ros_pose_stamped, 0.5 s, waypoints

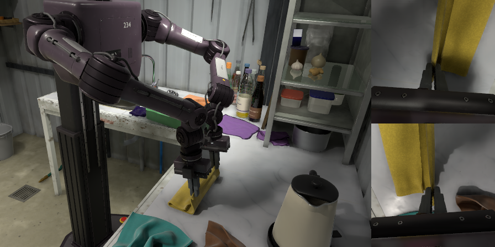R 478 -34 76, 14 2 -99, 98 14 15, 4. L 459 154 74, 14 3 -99, -98 -14 -15, 4. Camera 836 -714 676, -47 78 -42, 85 53 5
right_pose: {position: {x: 0.4777, y: -0.0342, z: 0.0757}, orientation: {x: 0.655, y: 0.752, z: 0.055, w: 0.048}}
right_gripper: {position: 0.0040}
left_pose: {position: {x: 0.4586, y: 0.1538, z: 0.0740}, orientation: {x: -0.754, y: 0.653, z: -0.046, w: 0.057}}
left_gripper: {position: 0.0041}

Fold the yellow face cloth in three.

right_pose: {position: {x: 0.4318, y: -0.0399, z: 0.0596}, orientation: {x: 0.648, y: 0.744, z: 0.122, w: 0.106}}
right_gripper: {position: 0.0000}
left_pose: {position: {x: 0.4157, y: 0.1486, z: 0.0579}, orientation: {x: -0.745, y: 0.647, z: -0.104, w: 0.123}}
left_gripper: {position: 0.0000}
